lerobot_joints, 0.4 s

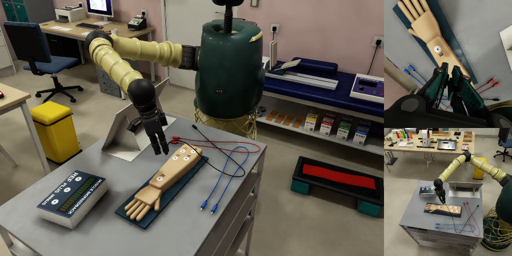R joints 115 34 70 89 -59 -81 -68, 792 -96 167, -10 17 -98, -89 -46 1, 12. Torso joints 579. Base. Camera 1581 256 800, -81 -24 -54, -28 96 -1
{"j1.pos": 114.7, "j2.pos": 34.0, "j3.pos": 69.8, "j4.pos": 89.2, "j5.pos": -58.6, "j6.pos": -81.0, "j7.pos": -68.2, "grip.pos": 10, "t1.pos": 579.4, "forward.pos": 0.0, "left.pos": 0.0, "turn_left.pos": 0.0}

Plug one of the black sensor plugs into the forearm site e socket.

{"j1.pos": 107.6, "j2.pos": 31.5, "j3.pos": 73.2, "j4.pos": 77.1, "j5.pos": -53.6, "j6.pos": -83.8, "j7.pos": -83.7, "grip.pos": 0, "t1.pos": 579.9, "forward.pos": 0.0, "left.pos": 0.0, "turn_left.pos": 0.0}
